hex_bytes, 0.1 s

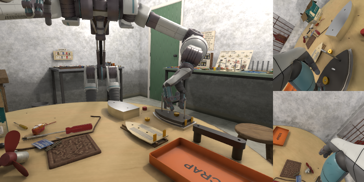R -309 -133 563, 0 100 0, 25 0 -97, 119, tips 21 -14 152, 30 130 154, 6 130 155. L 180 212 682, 13 94 -31, 91 1 41, 16, tips 21 -32 153, 23 -84 155, 8 -54 93. Base. Camera 291, 0 21 98, 100 0 0

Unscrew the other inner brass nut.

8008008008008008000008008008008008008008008008008038027FC800800800DC9800800800800800800800800800800800800
